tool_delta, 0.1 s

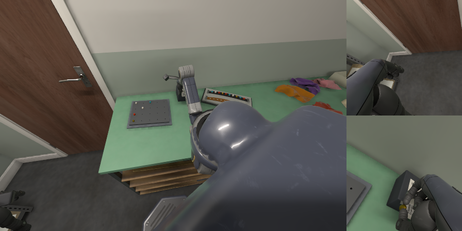R 44 490 644, 0 100 0, -4 0 100, 2, tips 18 34 106, 18 58 107, 7 45 63, -11 43 56, -22 42 51. L -454 448 18, 0 100 0, 76 0 -65, 96, tips 15 12 123, 21 -106 124, 4 -106 125, -13 -107 122, -28 -104 102. Base. Head -50 48. Camera 598, 0 75 67, 100 0 0

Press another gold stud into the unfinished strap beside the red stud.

R448498500500500508498t501506497i501494497m500500500r500500500l501500500 L500500500500500500500 B500500500 E501500
